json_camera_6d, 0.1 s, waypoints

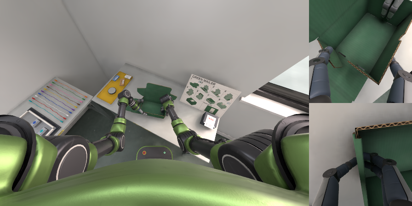R 97 85 1004, -24 41 88, -95 -28 -14, 6, tips 0 -13 143, 12 10 144, -12 11 144. L -102 37 957, 46 13 88, 34 89 -32, 126, tips 0 74 144, 12 -73 147, -12 -81 143. Base. Head 0 62. Camera 964, 0 -47 -88
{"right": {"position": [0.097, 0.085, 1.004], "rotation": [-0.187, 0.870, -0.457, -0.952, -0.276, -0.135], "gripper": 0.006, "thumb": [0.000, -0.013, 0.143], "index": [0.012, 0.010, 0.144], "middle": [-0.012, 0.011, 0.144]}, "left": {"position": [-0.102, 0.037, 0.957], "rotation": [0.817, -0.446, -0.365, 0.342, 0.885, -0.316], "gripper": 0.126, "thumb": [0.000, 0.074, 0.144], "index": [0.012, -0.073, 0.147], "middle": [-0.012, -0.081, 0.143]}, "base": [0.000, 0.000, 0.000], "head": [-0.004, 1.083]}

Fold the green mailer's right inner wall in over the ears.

{"right": {"position": [0.098, 0.086, 1.005], "rotation": [-0.180, 0.869, -0.461, -0.955, -0.268, -0.131], "gripper": 0.000, "thumb": [0.000, 0.001, 0.137], "index": [0.012, -0.005, 0.137], "middle": [-0.012, -0.006, 0.135]}, "left": {"position": [-0.113, 0.029, 0.944], "rotation": [0.822, -0.377, -0.427, 0.313, 0.925, -0.214], "gripper": 0.125, "thumb": [0.000, 0.070, 0.146], "index": [0.012, -0.075, 0.146], "middle": [-0.012, -0.078, 0.144]}, "base": [0.000, 0.000, 0.001], "head": [0.003, 1.083]}
